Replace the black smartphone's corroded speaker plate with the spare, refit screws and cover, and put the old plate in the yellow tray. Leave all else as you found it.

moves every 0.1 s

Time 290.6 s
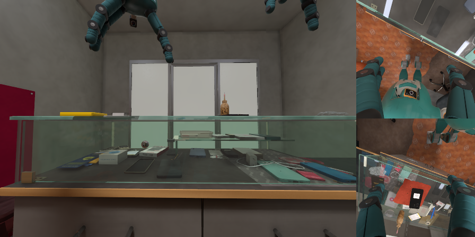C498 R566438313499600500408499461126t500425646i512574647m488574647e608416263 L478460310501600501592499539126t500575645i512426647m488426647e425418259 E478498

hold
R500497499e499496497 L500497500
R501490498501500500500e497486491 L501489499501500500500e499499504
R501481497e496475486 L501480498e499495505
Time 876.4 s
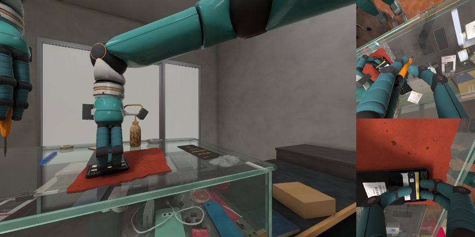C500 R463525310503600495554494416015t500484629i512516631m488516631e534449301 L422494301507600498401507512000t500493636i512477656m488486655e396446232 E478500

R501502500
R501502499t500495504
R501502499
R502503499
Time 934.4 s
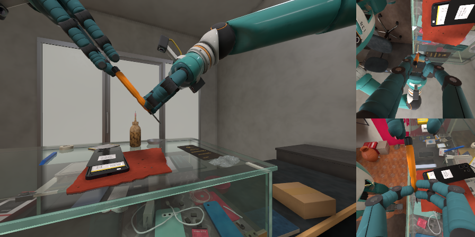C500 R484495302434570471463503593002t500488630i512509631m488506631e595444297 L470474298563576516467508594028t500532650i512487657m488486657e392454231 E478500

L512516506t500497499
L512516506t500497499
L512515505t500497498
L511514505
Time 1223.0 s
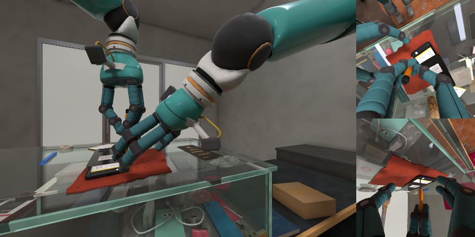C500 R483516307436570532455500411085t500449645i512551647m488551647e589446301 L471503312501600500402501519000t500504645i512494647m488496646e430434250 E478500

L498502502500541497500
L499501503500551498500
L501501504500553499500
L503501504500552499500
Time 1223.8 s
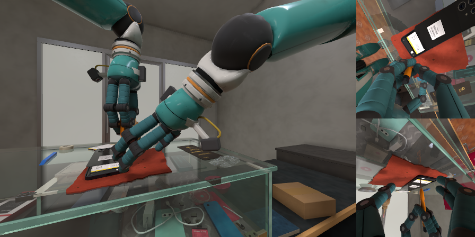C500 R483516307436570532455500411085t500449645i512551647m488551647e589446301 L473503314501600497515503599000t500504645i512493647m488497646e429444254 E478500

L505501499500553499500t500499499
L505501499500553500500
L504501498500552500500e501503502
L503501497500552499500e498502501
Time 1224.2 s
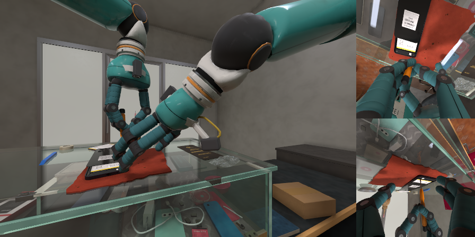C500 R483516307436570532455500411085t500449645i512551647m488551647e589446301 L474503313499600497581503559000t500504645i512493647m488497645e429446256 E478500

L502501496500552499500
L501500496500552500500
L501500496500552500500
L500501495499552499500
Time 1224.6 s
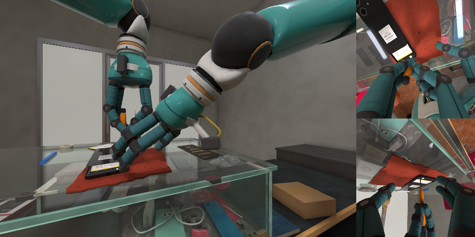C500 R483515307436570532455500411085t500449645i512551647m488551647e589446301 L475503312497600499599503484000t500504645i512494647m488496646e427448256 E478500

L499500495499553499500
L498500496500553500500
L497501497500552500500
L497501497499551500500m500499500e493504498
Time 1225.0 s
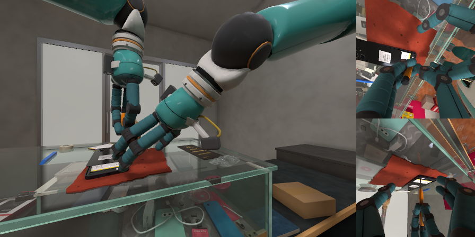C500 R483515307436570532455500411085t500449645i512551647m488551647e589446301 L474503310497600502559503419000t500504645i512494647m488496645e424451256 E478500

L497501498499553500500
L496501499500553499500
L495501499499552499500
L495500500499552500500
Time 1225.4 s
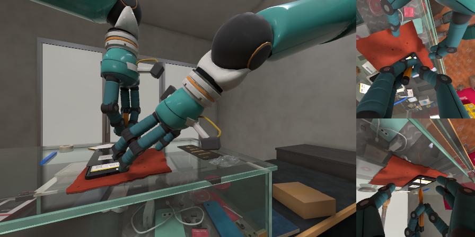C500 R483515307436570532455500411085t500449645i512551647m488551647e589446301 L472503309499600503484503401000t500504645i512494647m488496645e421454255 E478500

L496500501500549500500
L498501501500531500500
hold
hold
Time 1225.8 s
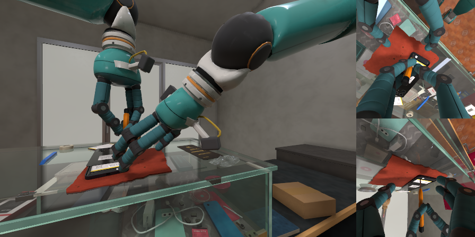C500 R483515307436570532455500411085t500449645i512551647m488551647e589446301 L471503310500600503449503414000t500504644i512494647m488496645e419456255 E478500

hold
L499497500
L499494500499497500500
L499494500498479500500
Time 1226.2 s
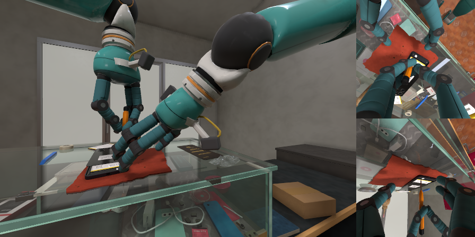C500 R483515307436570532455500411085t500449645i512551647m488551647e589446301 L471502310500600502454502411000t500504644i512494647m488496645e420455255 E478500

L500496499498459500500e505491499
L500498498499449500500e503490498
L499499498500447500500
L499501498500448500500
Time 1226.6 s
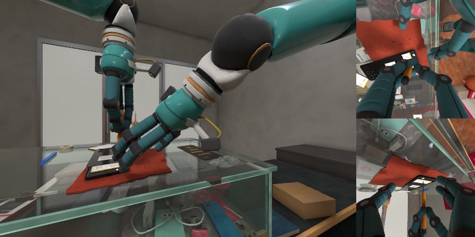C500 R483516307436570532455500411085t500449645i512551647m488551647e589446301 L471502309500600500527500404000t500504644i512494647m488496645e421452254 E478500

L499500499500448500500
L499500499500448500500
L498500499500448500500
L498500500501448500500e500490496
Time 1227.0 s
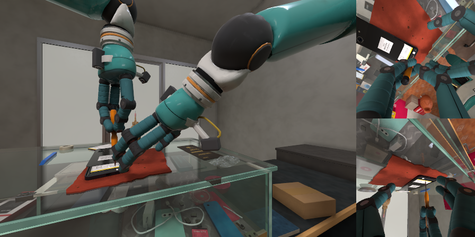C500 R483516307436570532455500411085t500449645i512551647m488551647e589446301 L470502309500600500587500451000t500504644i512494647m488496645e420450253 E478500

L497500500501447501500
L496500500500448501500
L496500501500448500500
L496500501500448500500
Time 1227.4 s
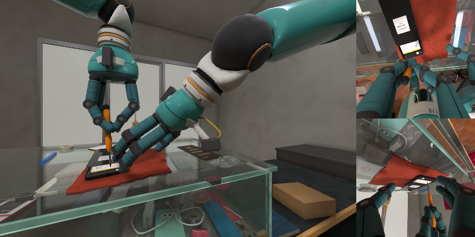C500 R483516307436570532455500411085t500449645i512551647m488551647e589446300 L469502309500600500596500527000t500504644i512494647m488496645e420446252 E478500

L495500500500447500500
L494500500501447501500
L494500500501447501500t500498499m500501500e500489495
L494500500500448500500e500488495
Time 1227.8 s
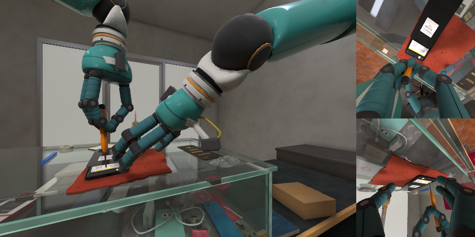C500 R483516307436570532455500411085t500449645i512551647m488551647e589446301 L466502309500600500548500588000t500504644i512494647m488496645e420442250 E478500

L493500499500448500500t500498500
L493500498500447500500
L493499497500448500500
L492500497500448501500t500498499
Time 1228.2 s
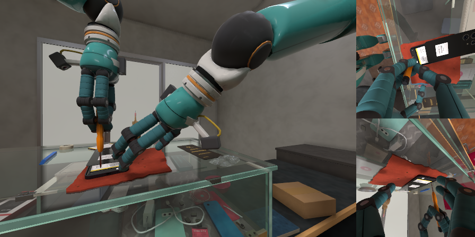C500 R483515307436569532455500411085t500449645i512551647m488551647e589446301 L463501308500600500471500596000t500504645i512494647m488496646e419438247 E478500

L493501497500448501500m500501500
L494500496500448500500m500501500
L493500495500448500500e501487491
L493500495500447501500m500500499
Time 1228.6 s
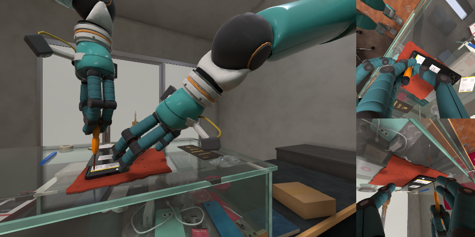C500 R483515307436569532455500411085t500449645i512551647m488551647e589447301 L460502306500600500412500547000t500504645i512494647m488496646e419434244 E478500

L495499495500451501500
L497503497500469500500
L499503499m500501500
hold
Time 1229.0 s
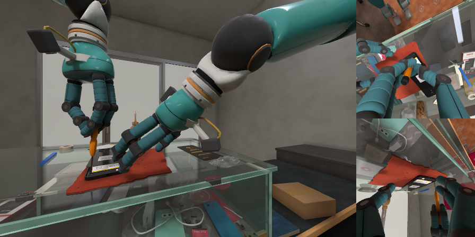C500 R483516307436570532455500411085t500449645i512551647m488551647e589447300 L459503305500600500401500512000t500503645i512494647m488495646e420431242 E478500

L500500500500500500500
hold
Lt500499499m500501500
Lm500500499
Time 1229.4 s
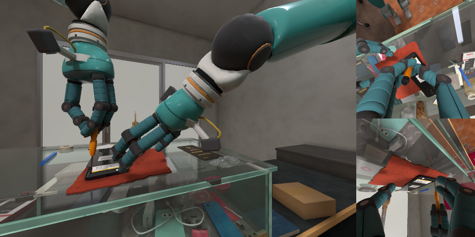C500 R483516307436570532455500411085t500449645i512551647m488551647e589446300 L459503305500600500401500512000t500504645i512494647m488496646e420431242 E478500

Lm500500499
Lm500499500
Lt500498500m500501501
hold
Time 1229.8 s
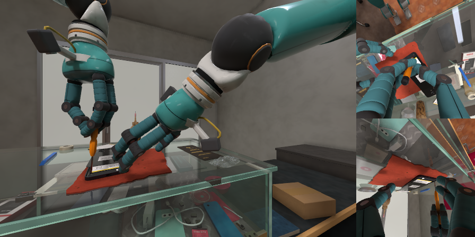C500 R483516307436570532455500411085t500449645i512551647m488551647e589446300 L459503305500600500401500512000t500504645i512494647m488495646e420431242 E478500

Lm500501500
hold
Lt500499499
hold
hold
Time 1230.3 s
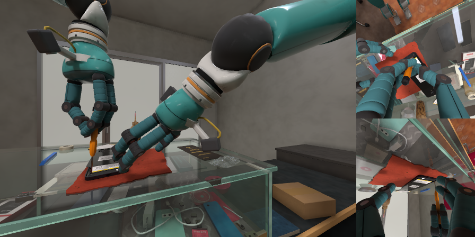C500 R483516307436570532455500411085t500449645i512551647m488551647e589446300 L459503305500600500401500512000t500504645i512494647m488496646e420431242 E478500

Lt500498499
hold
L500500501
L500501501
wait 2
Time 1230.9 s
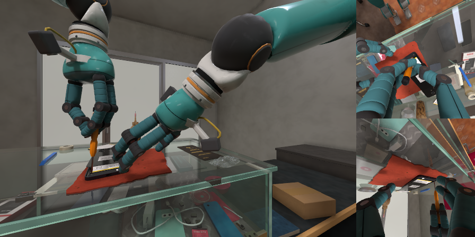C500 R483516307436570532455500411085t500449645i512551647m488551647e589446300 L459503305500600500401500512000t500504645i512494647m488496646e420431242 E478500

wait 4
L499500500
hold
hold
hold
L500501500
hold
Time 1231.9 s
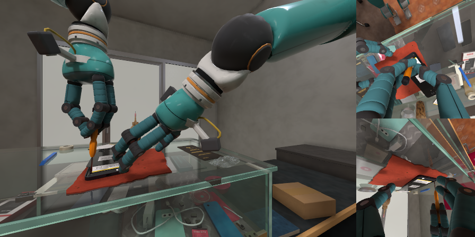C500 R483516307436570532455500411085t500449645i512551647m488551647e589446300 L459503305500600500401500512000t500504645i512494647m488496646e420431242 E478500

L500501500
hold
hold
hold
hold
L501500500
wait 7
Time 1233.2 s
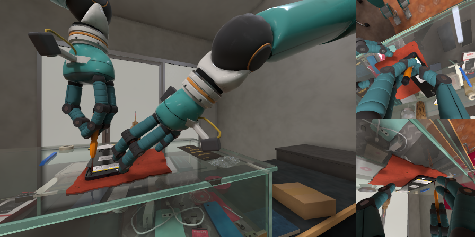C500 R483516307436570532455500411085t500449645i512551647m488551647e589446300 L459503305500600500401500512000t500504645i512494647m488496646e420431243 E478500

L499501502500522498500
L499502503500544497500
L499502503500552497500
L501501503500552499500
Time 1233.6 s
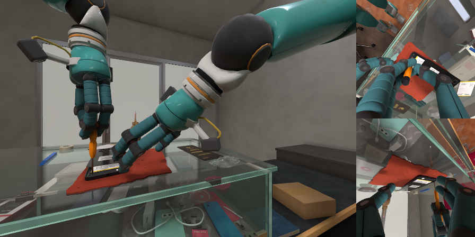C500 R483516307436570532455500411085t500449645i512551647m488551647e589446300 L459504306503600499420503559000t500504645i512494647m488496646e417436244 E478500

L502501503500553500500
L504500503500552500500e502508507
L504501502500552500500e502507506
L504501501500552500500e501509506
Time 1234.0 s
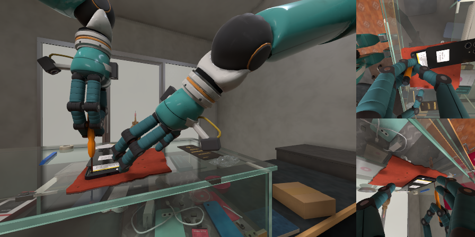C500 R483516307436570532455500411085t500449645i512551647m488551647e589446301 L460503307502600498485503599000t500504645i512494647m488496646e417440247 E478500

L504500500500553499500i500503499e501509505
L504501499500553499500
L504501498500552500500
L504501497500552500500
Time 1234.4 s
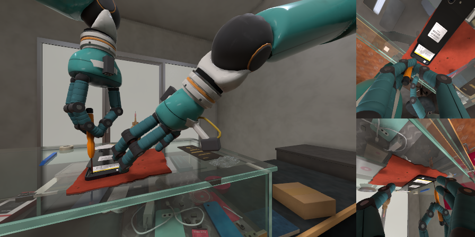C500 R483516307436570532455500411085t500449645i512551647m488551647e589446300 L462504307500600497560502580000t500504645i512494647m488496646e417444249 E478500

L503501497499552500500
L502501497499552500500
L502501496500553499500
L501500496500552499500e494503499
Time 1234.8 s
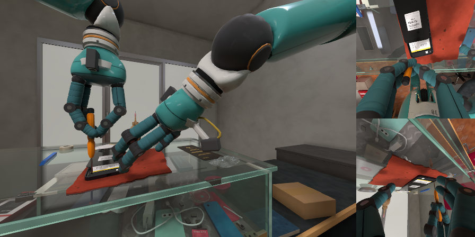C500 R483516307436570532455500411085t500449645i512551647m488551647e589446300 L463504305498600498599503514000t500504645i512494647m488496646e416448250 E478500

L499501496500553500500e494503499
L499501496500552500500e494506499
L498500496500552499500e493506497
L497500496499553499500
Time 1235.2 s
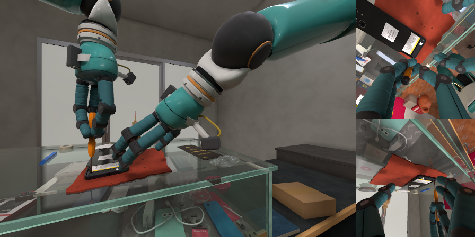C500 R483515307436569532455500411085t500449645i512551647m488551647e589446300 L462504304497600501579503439000t500504645i512494647m488496646e413449249 E478500

L497501496499553500500
L496501498500552500500
L496500499500552500500
L496500499499552500500
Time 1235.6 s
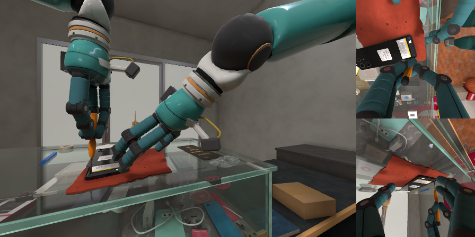C500 R483516307436570532455500411085t500449645i512551647m488551647e589446301 L461504303498600503513503401000t500504645i512494647m488496646e410453248 E478500

L496501500499553500500
L496501501499549500500e495505499
L497501501500531500500e497501499
L499500500500511500500
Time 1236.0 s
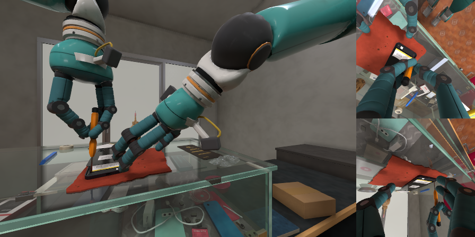C500 R483516307436570532455500411085t500449645i512551647m488551647e589446301 L459504303500600503450503414000t500504645i512494647m488496646e408455248 E478500

hold
L500501500
hold
hold
L500497500
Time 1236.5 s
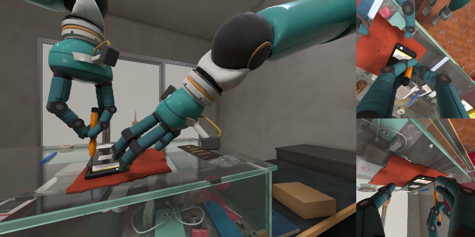C500 R483515307436570532455500411085t500449645i512551647m488551647e589446301 L459503303500600503449503414000t500504645i512495647m488496646e408455248 E478500

L500494500500496500500
L502495501498478500500
L503498502497459499500
L504500501498450500500
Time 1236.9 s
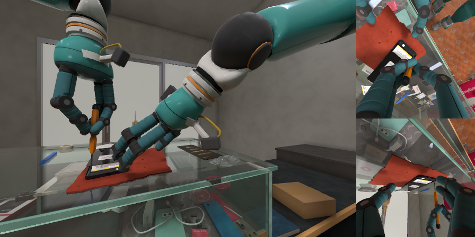C500 R483515307436570532455500411085t500449645i512551647m488551647e589446301 L460502303500600500478501402000t500504645i512495647m488496646e410453248 E478500

L502500501500448500500
L503500500501448500500
L503500500500447500500e504490498
L503500501500447501500
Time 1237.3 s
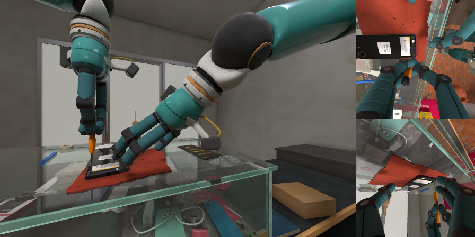C500 R483515307436570532455500411085t500449645i512551647m488551647e589446301 L461502303500600500554500416000t500504645i512495647m488496646e411451248 E478500

L502499503501447501500
L501501503500448500500
L501500503500448500500
L501500503501448500500
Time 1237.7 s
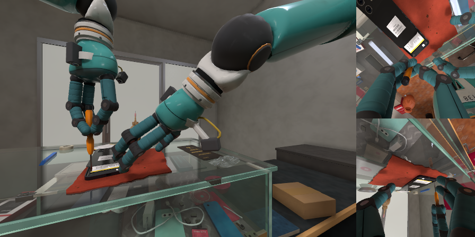C500 R483516307436570532455500411085t500449645i512551647m488551647e589446301 L462502305500600500598500479000t500504645i512495647m488496646e413448248 E478500

L501500503501448501500
L500500503500447500500e505489498
L500500503500448500500
L498500502500447501500
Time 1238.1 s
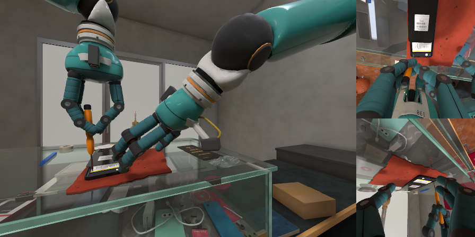C500 R483516307436570532455500411085t500449645i512551647m488551647e589446300 L462502306500600500584500554000t500504645i512495647m488496646e415444247 E478500

L498500502500447501500
L497500502501448500500
L497500501501448500500
L497500500500448500500
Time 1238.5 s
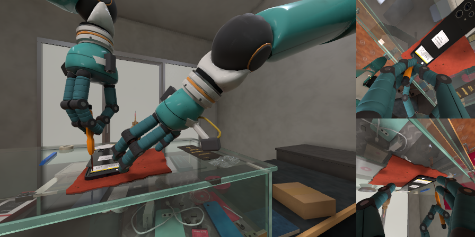C500 R483516307436570532455500411085t500449645i512551647m488551647e589446300 L461502307500600500520500598000t500504645i512495647m488496646e416441246 E478500

L497500500500447500500e505488497
L497500500500448501500
L497500499500448501500
L498499498500447500500
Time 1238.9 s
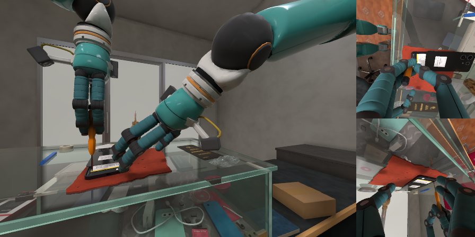C500 R483515307436570532455500411085t500449645i512551647m488551647e589446301 L460502306500600500445500583000t500504645i512495647m488496646e418436245 E478500

L498500498500448500500
L498500498500448501500
L499500498500452501500
L499501498500470500500
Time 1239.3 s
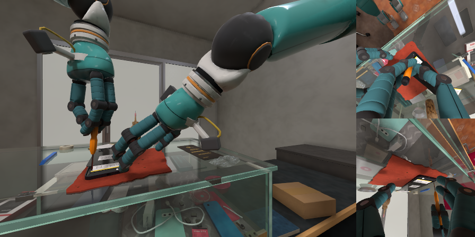C500 R483515307436570532455500411085t500449645i512551647m488551647e589446301 L459502305500600500402500521000t500504645i512495647m488496646e420431243 E478500

L499502499500489500500
hold
hold
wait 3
L501501500
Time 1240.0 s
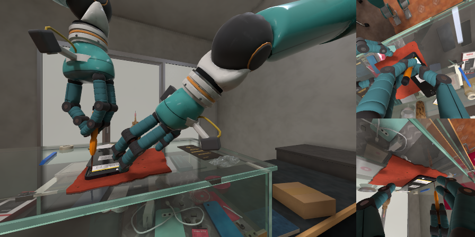C500 R483515307436570532455500411085t500449645i512551647m488551647e589446301 L459503305500600500401500512000t500504645i512495647m488496646e420431243 E478500

L501502499
hold
hold
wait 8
L500501500
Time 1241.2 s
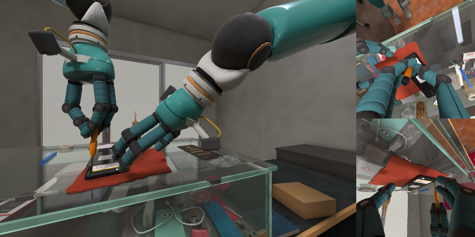C500 R483515307436570532455500411085t500449645i512551647m488551647e589446301 L459503305500600500401500512000t500504645i512495647m488496646e420431243 E478500

hold
hold
hold
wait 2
L499501501500522498500e495504500
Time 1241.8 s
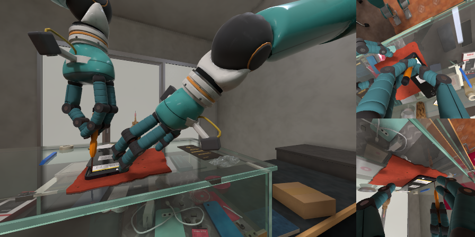C500 R483515307436570532455500411085t500449645i512551647m488551647e589446301 L459503305500600500401500516000t500504645i512495647m488496646e420431243 E478500

L498501502501544496500
L498501503500552497500
L500500503500552499500
L503501504500553500500
